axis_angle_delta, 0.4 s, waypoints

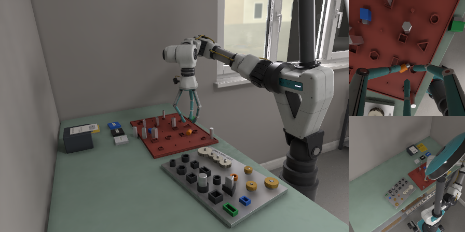R 449 -228 916, 0 0 -100, -100 9 0, 35, tips 0 -24 199, 20 12 199, -20 12 199. Base. Camera 806 703 1301, -28 -90 -34, -95 31 -5

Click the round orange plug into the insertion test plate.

position: 0.1 0.1 -1.6; rotation: -0.08 0.03 1.00 1.0; gripper: 3.3; thumb: 0.0 0.0 0.0; index: -0.1 -0.1 -0.1; middle: 0.1 -0.1 -0.1
base: 0.0 0.0 0.0
